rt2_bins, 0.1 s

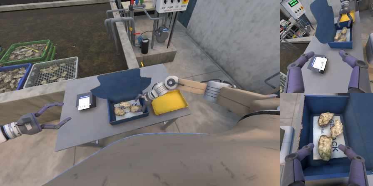R 361 -72 83, 8 62 -78, 100 -9 3, 67, tips 0 -43 146, 0 41 147. L 348 316 255, 46 -75 -48, -88 -31 -36, 69, tips 0 43 146, 0 -42 147. Base. Camera 81 -16 720, 51 -14 -85, -26 -97 0

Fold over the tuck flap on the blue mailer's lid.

0 129 123 140 133 118 134 113 128 128 128 128 128 128 133 122 130 127 120 120 113 128 128 128 128 128 128 128 128 128
